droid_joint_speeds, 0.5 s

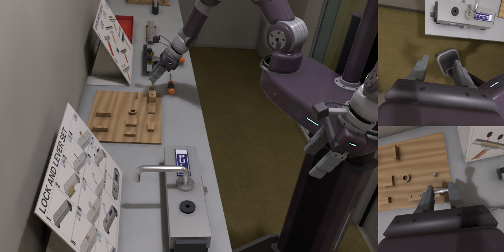R joints 73 42 45 68 94 25 45, 296 -643 106, 52 -27 -81, -45 -89 1, 35. L joints 28 -3 18 124 31 43 98, 347 252 346, 22 -29 -93, -53 -84 14, 60. Torso joints 855. Base. Camera 969 685 879, -46 -69 -56, -86 50 8

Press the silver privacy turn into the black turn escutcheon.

[-0.20, -0.29, -0.03, 0.30, -0.02, -0.10, 0.19, 0.99, 0.00, 0.01, 0.00, -0.01, 0.00, 0.00, 0.00, 0.37, 0.000, 0.000, 0.000, 0.000]
